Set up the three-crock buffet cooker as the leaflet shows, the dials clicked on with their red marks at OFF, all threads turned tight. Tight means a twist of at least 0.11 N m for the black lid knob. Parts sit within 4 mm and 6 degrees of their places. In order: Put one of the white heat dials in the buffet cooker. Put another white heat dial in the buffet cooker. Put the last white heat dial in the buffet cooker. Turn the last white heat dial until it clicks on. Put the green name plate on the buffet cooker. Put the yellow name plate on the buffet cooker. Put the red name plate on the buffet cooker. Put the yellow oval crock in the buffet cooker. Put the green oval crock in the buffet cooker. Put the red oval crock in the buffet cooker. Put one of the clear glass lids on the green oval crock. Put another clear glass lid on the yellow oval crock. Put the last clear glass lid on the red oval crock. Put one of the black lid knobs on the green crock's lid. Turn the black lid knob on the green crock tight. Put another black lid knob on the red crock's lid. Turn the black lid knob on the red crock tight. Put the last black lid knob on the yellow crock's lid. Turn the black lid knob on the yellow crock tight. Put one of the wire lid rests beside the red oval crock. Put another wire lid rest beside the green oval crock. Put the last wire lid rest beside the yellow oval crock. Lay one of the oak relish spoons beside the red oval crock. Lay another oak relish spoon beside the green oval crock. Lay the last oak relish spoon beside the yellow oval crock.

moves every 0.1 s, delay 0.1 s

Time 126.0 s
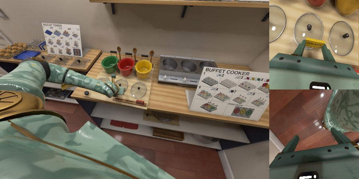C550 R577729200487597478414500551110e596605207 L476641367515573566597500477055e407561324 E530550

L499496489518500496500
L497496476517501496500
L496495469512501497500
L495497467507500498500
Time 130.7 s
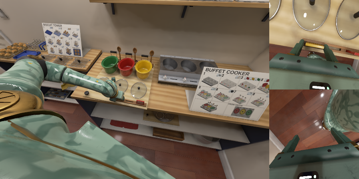C550 R577729200487597478414500551110e596605207 L474645351508595530598499478068e407557326 E530550

L500501500483500504500
L499501500483500504500
L500501499483500504500
L500500499482499505500
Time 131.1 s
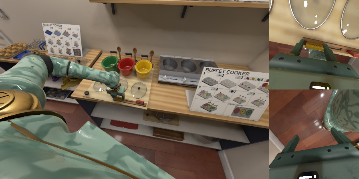C550 R577729199487597478414500551110e596605207 L474646351502600505598499478068e412556329 E530550

L500500500482499505500e520498511
L500501499482500504500
L500500499487500503500
L500499499493500502500
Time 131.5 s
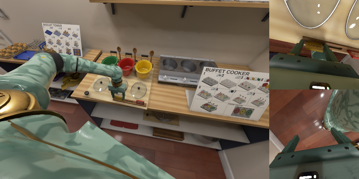C550 R577729199487597478414500551110e596605207 L474646351496598481598500478068e420556332 E530550

hold
L500500500
hold
hold
hold
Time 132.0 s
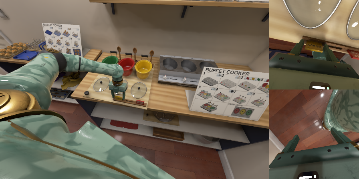C550 R577729199487597478414500551110e596605207 L474646351495598479598500478068e421556333 E530550

L501499498500500499460
L502499498500500499460
L501499498501500499460
L500499499500500499490
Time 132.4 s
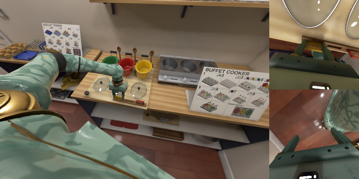C550 R577729199487597478414500551110e596605207 L474646350496598480598499478055e420556333 E530550

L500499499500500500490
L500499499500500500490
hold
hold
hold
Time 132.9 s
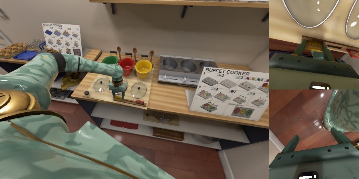C550 R577729199487597478414500551110e596605207 L474646350497598480597499478055e420556333 E530550

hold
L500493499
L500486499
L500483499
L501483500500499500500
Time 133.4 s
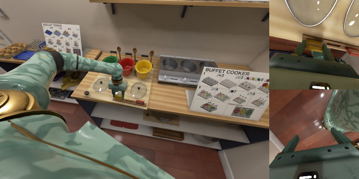C550 R577729200487597478414500551110e596605207 L474641350497598480598499478056e419554333 E530550

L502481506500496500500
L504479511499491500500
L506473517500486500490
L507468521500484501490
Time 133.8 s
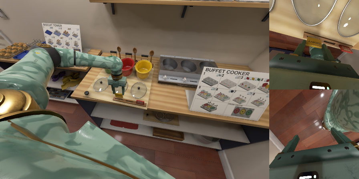C550 R577729199487597478414500551110e596605207 L476632355500598480599498490055e418550333 E530550

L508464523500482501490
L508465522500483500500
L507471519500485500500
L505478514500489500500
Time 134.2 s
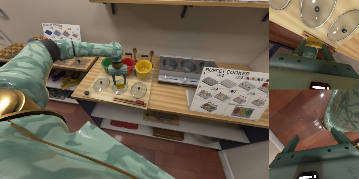C550 R577729199487597478414500551110e596605207 L479618364504598480599499515055e420544335 E530550

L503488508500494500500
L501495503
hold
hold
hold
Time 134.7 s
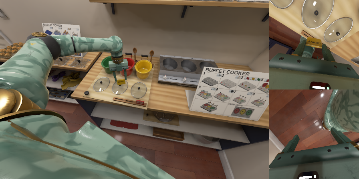C550 R577729199487597478414500551110e596605207 L480614366505598480598499520055e421543335 E530550

B502500498
B505499495
B508497492
B511495488
B514494485
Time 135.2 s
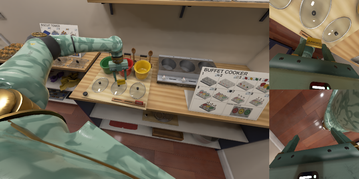C550 R577729199487597478414500551110e597605207 L480614366505598480598499520055e423543336 E530550

B517494482
B520492478
B522491476
B525490474
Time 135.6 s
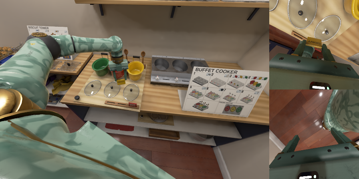C550 R577729199487597478414500551110e597605207 L480615366505598480598499520055e424543336 E530550

B528489471
B529488469
B530488467
B531488467
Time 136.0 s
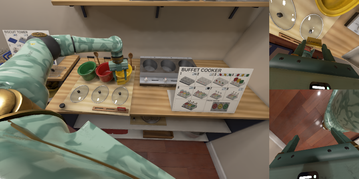C550 R577729199487597478414500551110e597605207 L480615366505598480598499520055e424543337 E530550

B532487466
B533486465
B534486464
B533487465
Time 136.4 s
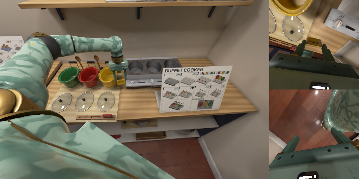C550 R577729199487597478414500551110e597605207 L480614366505598480598499520055e424543337 E530550

B532487466
B530488468
B529488468
B528489470
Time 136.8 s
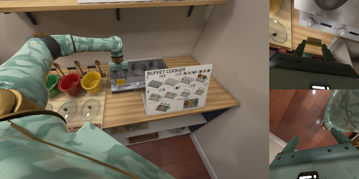C550 R577729199487597478414500551110e597605207 L480614366505598480598499520055e424543337 E530550

B527490472
B524490474
B521491477
B519492480
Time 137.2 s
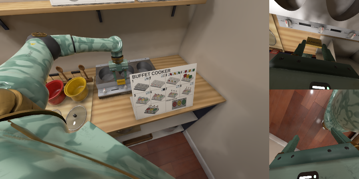C550 R577729199487597478414500551110e596605207 L480615366505598480598499520055e423543336 E530550

B516494483
B513495486
B510496490
B507498493
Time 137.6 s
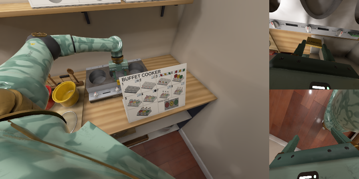C550 R577729199487597478414500551110e596605207 L480615366505598480598499520055e422543335 E530550

hold
hold
hold
hold
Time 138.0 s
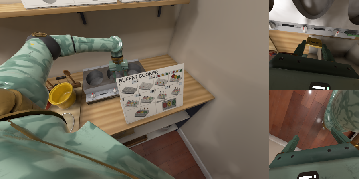C550 R577729199487597478414500551110e596605207 L480614366505598480598499520055e421543335 E530550

hold
hold
hold
L503510503500497500500
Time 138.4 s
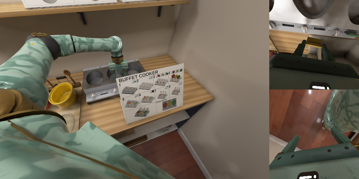C550 R577729199487597478414500551110e596605207 L480614366505598480598499520055e421543335 E530550

L506522507500495500500
L508529509500494501500
L508530510501493501500
L507523507501494500500
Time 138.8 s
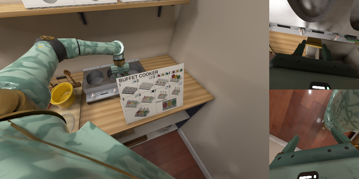C550 R577729199487597478414500551110e596605207 L483624369506598479596500527055e427549337 E530550

L504515504501496500500
L502507502
hold
hold
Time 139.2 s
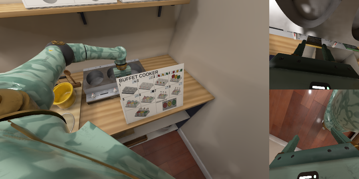C550 R577729199487597478414500551110e596605207 L484630371506598480595500532055e430551337 E530550

hold
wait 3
L500499501
hold
hold
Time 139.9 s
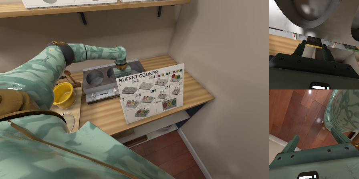C550 R577729199487597478414500551110e596605207 L484630371506598480595500532055e430551337 E530550

hold
L499502501495500499500
L499505502491499499500
L500507502492499500500
L500506501495500500500
